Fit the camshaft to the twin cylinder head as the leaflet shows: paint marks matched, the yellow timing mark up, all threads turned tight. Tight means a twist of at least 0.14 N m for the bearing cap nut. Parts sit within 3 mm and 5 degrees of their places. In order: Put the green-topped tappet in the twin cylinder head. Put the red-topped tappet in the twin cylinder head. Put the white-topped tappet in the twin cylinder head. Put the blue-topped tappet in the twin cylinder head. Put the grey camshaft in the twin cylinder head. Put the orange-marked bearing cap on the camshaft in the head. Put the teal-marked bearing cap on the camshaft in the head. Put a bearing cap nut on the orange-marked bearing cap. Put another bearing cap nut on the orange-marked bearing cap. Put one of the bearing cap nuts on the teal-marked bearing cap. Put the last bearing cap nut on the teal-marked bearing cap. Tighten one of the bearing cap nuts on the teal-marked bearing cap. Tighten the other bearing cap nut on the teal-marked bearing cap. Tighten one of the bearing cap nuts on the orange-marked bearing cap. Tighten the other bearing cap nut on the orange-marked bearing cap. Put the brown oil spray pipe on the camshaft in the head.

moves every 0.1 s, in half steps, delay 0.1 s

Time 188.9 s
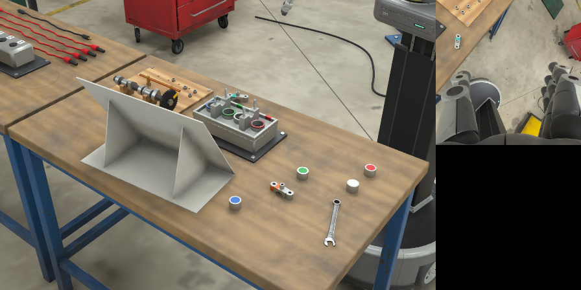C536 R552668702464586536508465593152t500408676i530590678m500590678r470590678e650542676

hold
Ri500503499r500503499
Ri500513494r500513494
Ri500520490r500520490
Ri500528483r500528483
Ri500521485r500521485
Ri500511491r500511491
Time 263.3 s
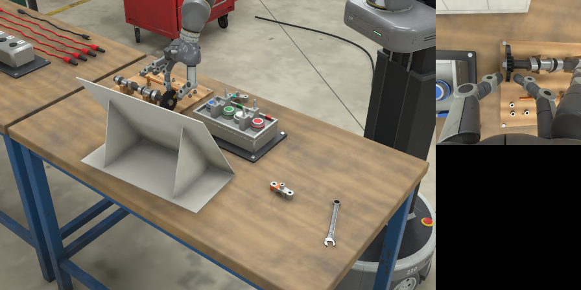C536 R461731646472594480424492565019t500477676i530625657m500520678r470625657e542592677

Rt500505500m500494500
Rt500505500m500494500
Rt500505500m500494500
Rt500501500m500494500
Rt500503499i500499501m500495498r500499501
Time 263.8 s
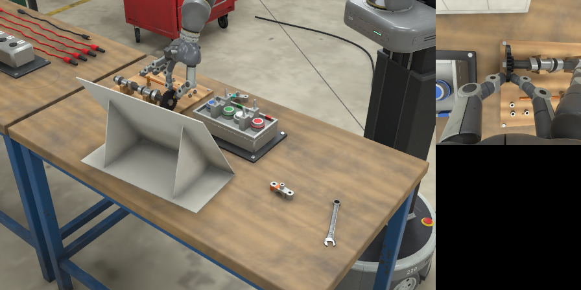C536 R461731646472594480424492565005t500484676i530625657m500512679r470625657e542592677

Rt500506497i500494505m500491495r500494505
Rt500509496i500493506m500487493r500493506
Rt500509496i500492506r500493506
Rt500509496i500492506m500486494r500492506
Ri500492506r500492506
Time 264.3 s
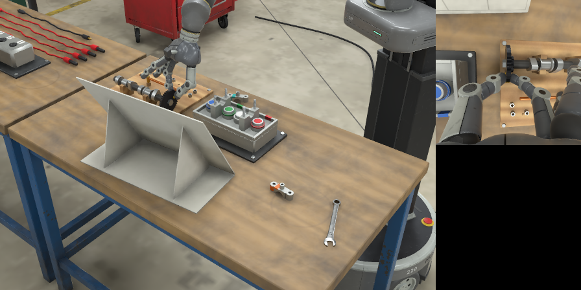C536 R461731646472594480424492565003t500485676i530618662m500511678r470619662e542592677

Ri500492505r500492506
Rt500509497i500492505r500492505
Ri500492505r500492505
Ri500492505r500493504
Ri500492505r500493504
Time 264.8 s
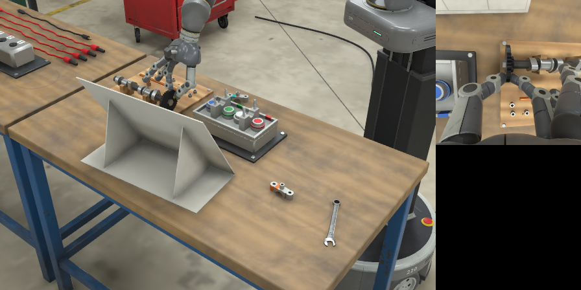C536 R461731646472594480424492565003t500485676i530605671m500511678r470605671e542592677

R498496499i500493504
R495490496
R493484491r500497501
R490482487
R488486486i500499500r500497501
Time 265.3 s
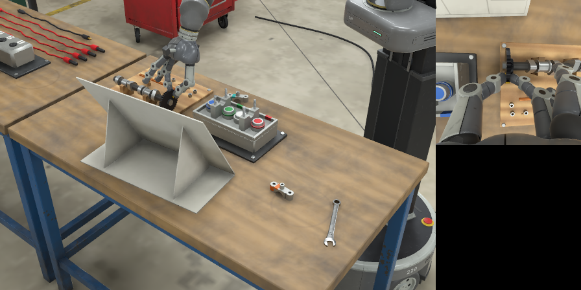C536 R459729644472594480424492565003t500485676i530597676m500511678r470598675e543591676

R486490486r500497501
R486494486
R485496485i500498500r500498501
R485498483
R485502483
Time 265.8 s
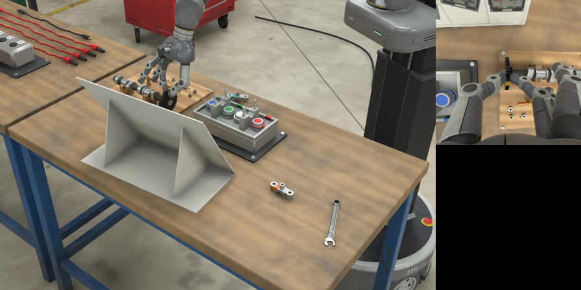C536 R456727641472594480424492565003t500485676i530595676m500511678r470595676e542591673

R488504486t500504498i500501500m500493497
Rt500499500m500499500
Rt500498500m500501500r500501500
Rt500497500m500503500
Rt500497500m500504500
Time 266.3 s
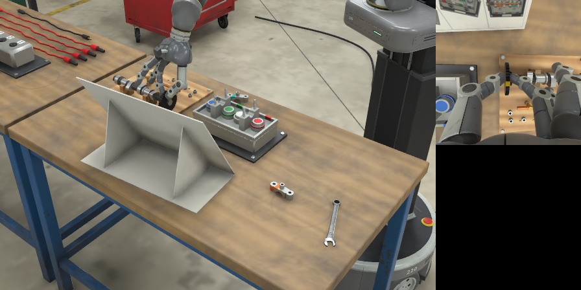C536 R454727639472594480424492565006t500483676i530595676m500512678r470595676e541593671

Rt500493500i500508496m500509500r500508496
Rt500495500i500517491r500516491
Ri500517490r500521487
Ri500516489r500519487
Ri500514490r500512490
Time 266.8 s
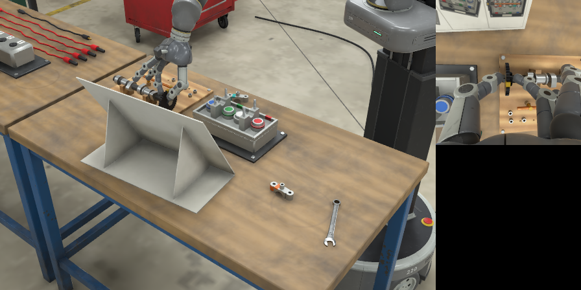C536 R454728639472594480424492565021t500477676i530611667m500521678r470613666e541593671

R500492500t500495500i500511492m500504500r500507494
R500482500m500504500r500504496
R500478500i500502498r500503497
R500482500i500501499r500503497
R500488500i500503497
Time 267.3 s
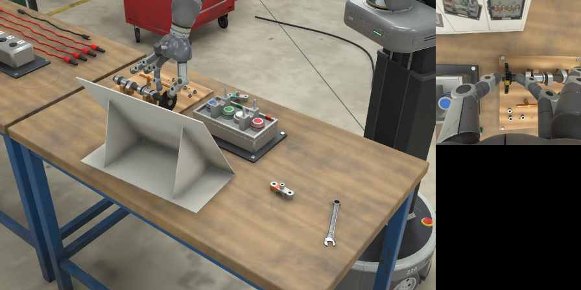C536 R454724639472594480424491565029t500472676i530622659m500525678r470619662e542591671

R500492500r500503497
Rr500503497
Rr500503497
Rr500504497
hold
hold
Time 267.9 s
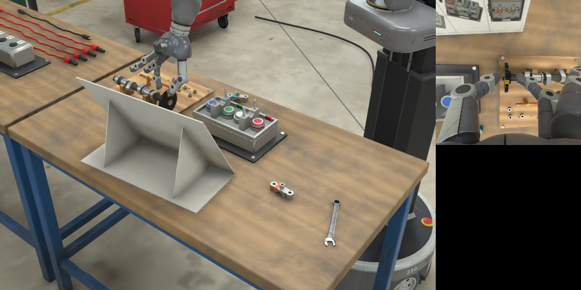C536 R454723639472594480424492565030t500472676i530622659m500525678r470616664e543590671

Rt500497501i500502498m500504501
Rt500482506i500494505m500519505r500502498
Rt500458506i500483512m500542505r500503497
Rt500444500i500475516m500549501r500505496
Rt500451495i500481511m500545495r500505496
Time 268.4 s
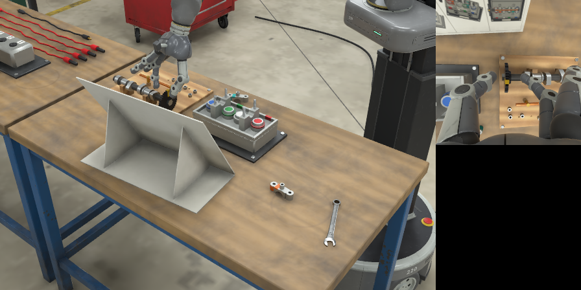C536 R454723639472594480424492565065t500456682i530614666m500544684r470619662e543590671

Rt500471493i500492503m500528493r500505496
Rt500485495i500501499m500514496
Rt500494497i500505497
hold
R500488500500502500500t500508499i500493497m500491500e504494506
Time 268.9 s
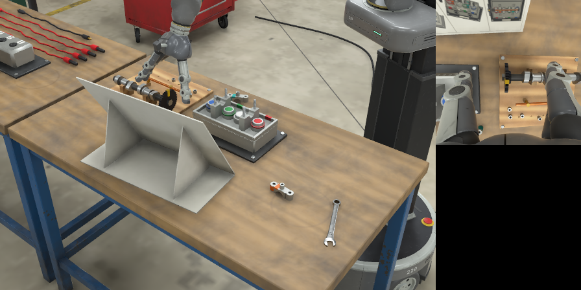C536 R454723639472594480424492565152t500408677i530589681m500590678r470624657e543590671

R497470503500506500500t500511500i500489498m500488500
R493462506500516500500t500510499i500490497m500490499
R492468510500526500500t500509499i500495497m500490499
R487478510500532500500t500507499i500492498m500489499
R486484512500534500500t500507500i500489500m500488500
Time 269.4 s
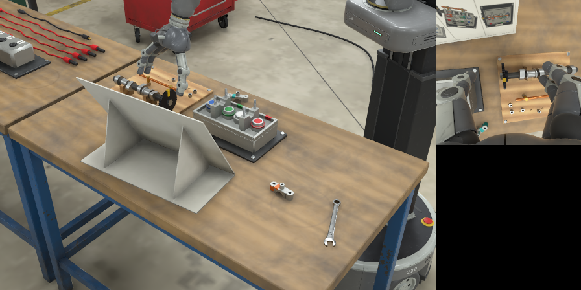C536 R453716640470594483433492574133t500420676i530577679m500576678r470625657e545585669

R485486511500534500500t500507500i500488500m500488500
R486490512502534501500t500507500i500487500m500487500
R486492512502534501500t500508500i500488500m500488500
R485494511502534501500t500508499i500488500m500488500
R484496513502534501500t500509499i500488500m500488500
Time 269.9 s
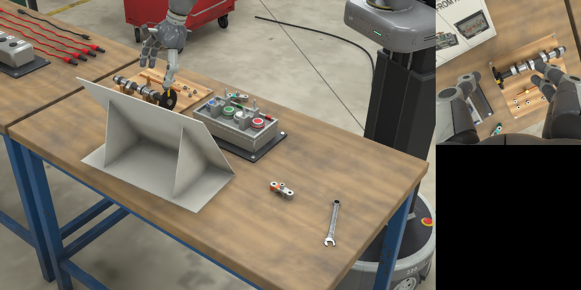C536 R449712643466594494461492592104t500430676i530559678m500557678r470625657e547583657

R486500512502534501500t500509500i500488500m500488500
R486502512500536500500t500510500i500488500m500488500
R485504511500536500500t500511500i500488500m500488500
R484506513502534501500t500511500i500490500m500495500
R486508512503534499500t500511500i500495500m500495500
